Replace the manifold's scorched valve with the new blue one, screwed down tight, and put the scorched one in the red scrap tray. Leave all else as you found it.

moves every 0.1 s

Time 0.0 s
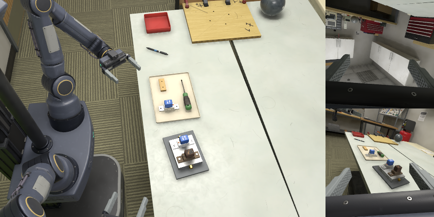C555 R475751338531507595590466473110e418681299 L467732459569507428572509569110e389662485

R499499500 L499500500
B505501502
B517505506
R501500501 L501500501 B533509511
B544513514
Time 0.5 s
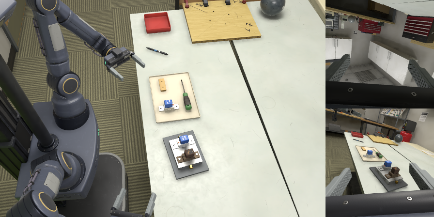C555 R485750343529507595591466475110e426681303 L475732464570507429570509571110e394662488

B549514516
B546513515
B536510512
B519505506
hold
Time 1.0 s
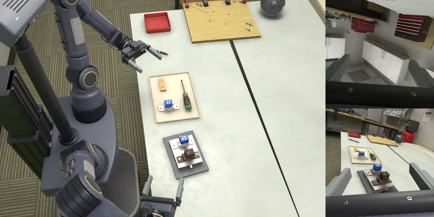C555 R506751354525507597592466479110e450681312 L490732475573507432567510573110e410662495

hold
hold
hold
hold
hold
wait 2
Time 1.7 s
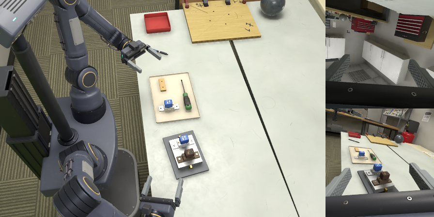C555 R505751354525507597592466479110e450681312 L490732474573507432567510573110e410662495

L500501500501501500500
L502505500502504502500
L505509501504508503500
L508515502506512505500
L511521503509516507500
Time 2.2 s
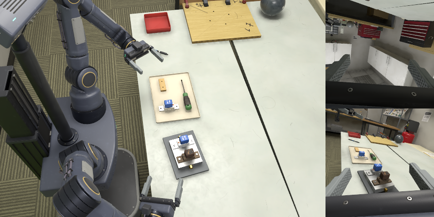C555 R505751354525507597592466478110e450681312 L492736474565514425574509566110e414663499

L515527505511518508500
L518531507514519508500
L522536510517519508500
L526538512519518508500
L530540514521517507500
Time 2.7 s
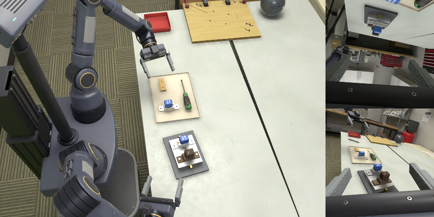C555 R505751354525507596592466478110e450681312 L503753478533543416591507540110e433671510

L534540516522515506500
L536538516522513504500
L536533514521511503500
L535528513519509501500e535518497
L532523511516506500500e528517497
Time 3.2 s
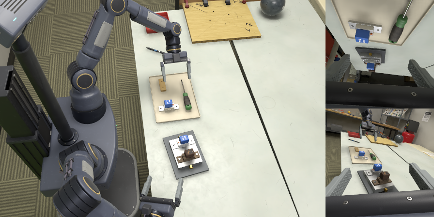C555 R505751354525507596592466478110e450681312 L522772486511573433598503519110e455681511

L526517508513504499500e521513497
L518511505509503499500e514509496
L509505503505501499500
hold
hold
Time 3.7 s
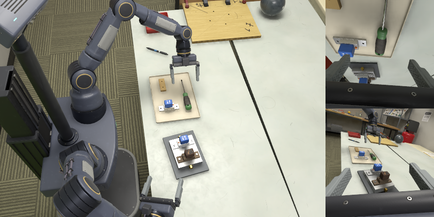C555 R505751354525507597592466478110e450681312 L530777488508582443599500515110e461685510

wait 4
L499499501
hold
hold
L499499500
hold
L499503500500500500460
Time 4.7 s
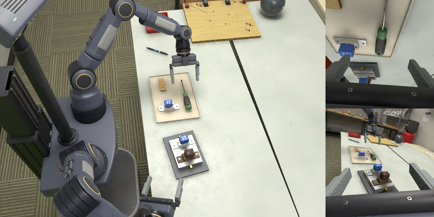C555 R505751354525507597592466479110e450681312 L530777488509582443599500515110e461685510

L499515501500500500460
L499527502500500500460
L500535502500501500460
L500535501501501500460
L500532498501500500470
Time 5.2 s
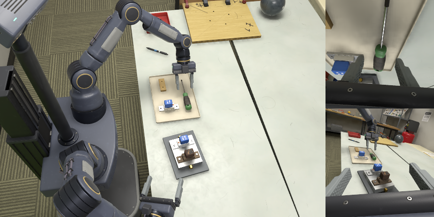C555 R505751354525507597592466479110e450681312 L530793489508582444599500514052e466692512

L500526494
L501520492
L501515491
L500507495
L499502498
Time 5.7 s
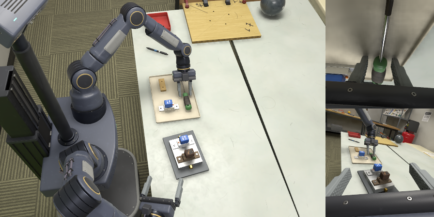C555 R505751354525507597592466479110e450681312 L531801486508582444599500515043e471698512

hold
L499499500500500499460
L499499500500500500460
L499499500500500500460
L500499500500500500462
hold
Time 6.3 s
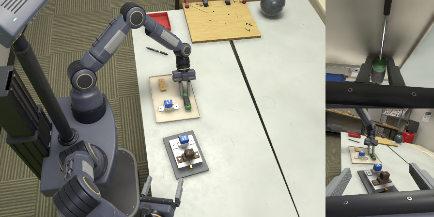C555 R505751354525507597592466479110e450681312 L531801485508582444599500515027e470697512

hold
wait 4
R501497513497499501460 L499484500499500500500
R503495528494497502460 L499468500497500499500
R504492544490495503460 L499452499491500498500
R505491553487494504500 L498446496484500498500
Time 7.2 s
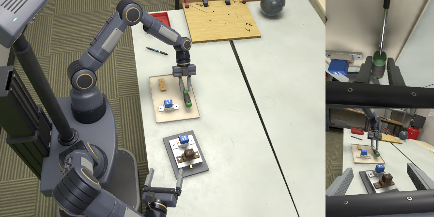C555 R507749364521515597593467485095e450676317 L531789485509579439599500515027e466692512

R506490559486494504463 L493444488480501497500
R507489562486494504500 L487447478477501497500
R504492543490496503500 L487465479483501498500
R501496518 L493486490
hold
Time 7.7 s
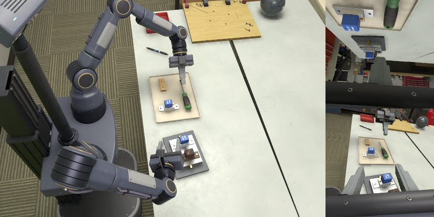C555 R509745388511534593596471499058e448669327 L527769478511559420599500514000e458688516

L500499499499500500500
hold
hold
L500509507506499501540
L502520514513498502540
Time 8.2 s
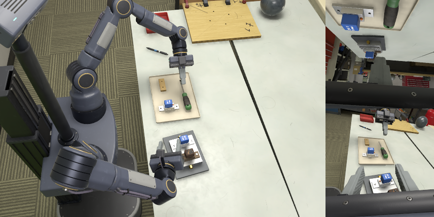C555 R510745387512534593596471499058e448669327 L527770479511560421599500514000e458688516

L504529519518498503540
L504532521519497503540
L503527520517497502539
L502519515513498502500
L501510508507499501500
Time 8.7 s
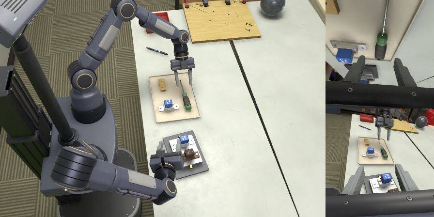C555 R510745387512534593596471499058e448669327 L529784488511581442598500519057e462688511

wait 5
L499499499
hold
hold
hold
L499513500500500500487
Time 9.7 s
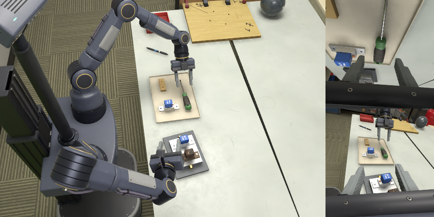C555 R510745387512534593596471499058e448669327 L529785489511582444598500519057e463688511

L499525500
L500531498
L501527495
L501522491
L500516491
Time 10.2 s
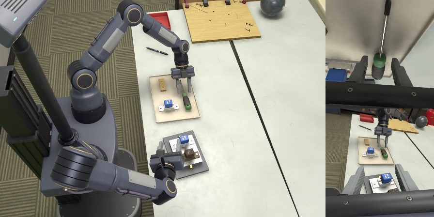C555 R510745387512534593596471499058e448669327 L530799487511582443598500519044e468695513

L500509494
hold
hold
L499499500501500500460
L499499500501500500460
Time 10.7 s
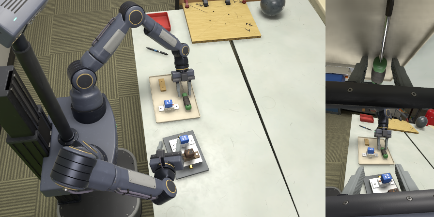C555 R510745387512534593596471499058e448669327 L530801485511582444598500519044e470696512

L499499500500500500460
hold
hold
L499499499500500500468
hold
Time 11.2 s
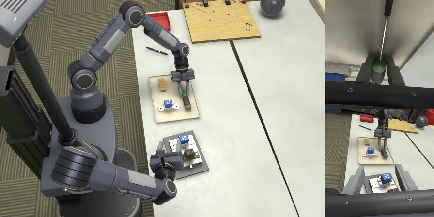C555 R510745387512534593596471499058e448669327 L530801485511582444598500519027e469696512

hold
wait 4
R500497511497499501500 L499484500
R502495524494497502500 L499468500497500499500
R503493537492496502500 L500453499491501498500
R504493544490495503500 L499447496484502498500
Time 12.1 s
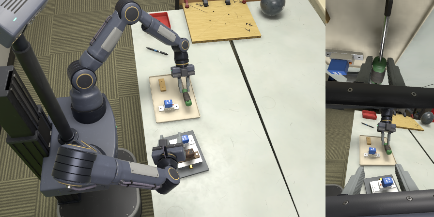C555 R511744396507541591596474504058e449668329 L530790485511579440598500519027e465691512

R505491549488495503500 L494443487480502497500
R505490549488495503500 L487448478478502496500
R505490550488495503500 L481455468477502496500
R505491550488495503500 L476463460477502497500
R505491545489496503500 L473471456478502497500
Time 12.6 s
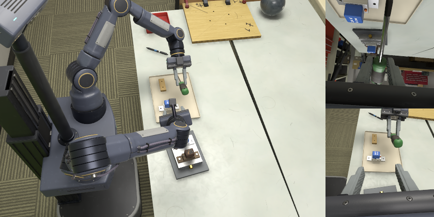C555 R514740422496560580597482518058e458669336 L523765472513550414599501515027e455686517

R504492540490497503500 L472476456480502497500
R503494530493497502500 L476482464484501497500
R502496519496498501500 L483488475489501498500
R501497509 L491493486494501499500
R499499502499500500500 L496497495
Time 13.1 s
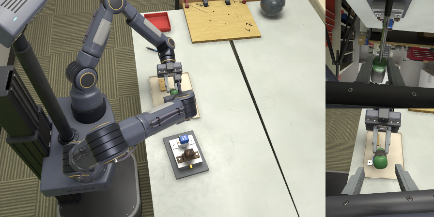C555 R516737436490568573596488525058e467669345 L513757456513527405599500513027e451686519

R499499499
hold
R499500501500500500490
R498508509
R497515517501501499500
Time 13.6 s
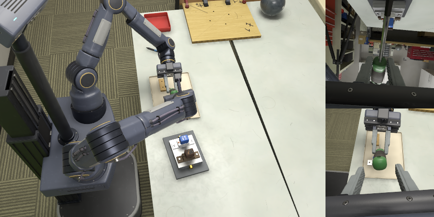C555 R516738438490569572596488525058e468670346 L513757456512527404599500513027e450686519

R496520522
R496519522 L499499499
R496518520
R496517518
R497516517
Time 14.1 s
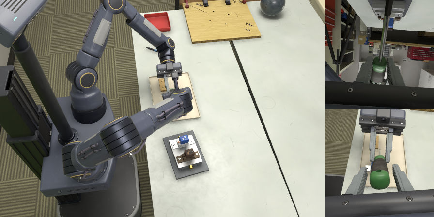C555 R514748449491568573596487524048e475673351 L513757456513527404599500513027e451686519

R498513514
R498508509
hold
hold
R499499499500501500460
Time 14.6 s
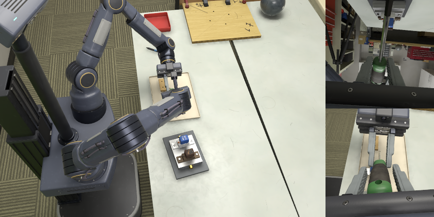C555 R513752453491568573596487524048e478675354 L513757456512527404599500513027e451686519

R499499499500500500460
R499499499500500500460
hold
R499500499500500500460
hold
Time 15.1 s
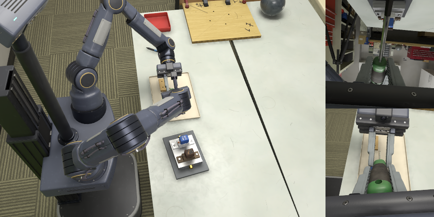C555 R513752453491568573596487523032e478675354 L513757456513527404599500513027e451686519

hold
hold
R499499500
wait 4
R499499499
hold
R498499499
hold
hold
R499499499 L500500500500500500524
hold
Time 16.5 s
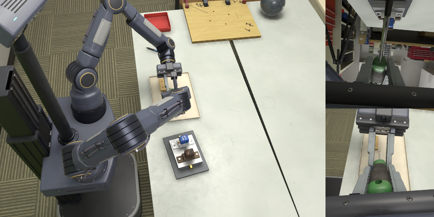C555 R513752453492568573596487523032e478674354 L513757456512527404599500513027e451686519

hold
hold
L499499499
hold
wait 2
L497497514505502495500
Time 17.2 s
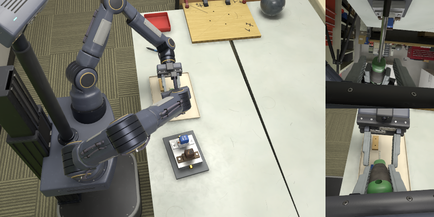C555 R513752453491568573596487524032e478675354 L513757456512527404599500513051e451686519

R499499498 L495496527512505490500
R500496489496500499500 L495500528522508483500
R501493477491500499500 L496505520529512477500
R503490465487501498500 L497507516533514474500
R504489458484501498500 L499508514534514474500
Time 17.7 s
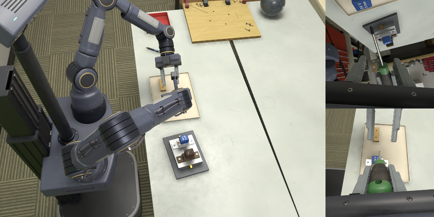C555 R514750445493576565596489524032e472670354 L512758468512558420594468490051e442676513

R504488454482500498500 L500508513534514474500
R504488453482500498500e481491495 L501507513533514474500
R505488453482501498500 L502506513533513474500
R505490451481501498500 L502505512533513474500
R505492450480500498500 L503504512534514473500
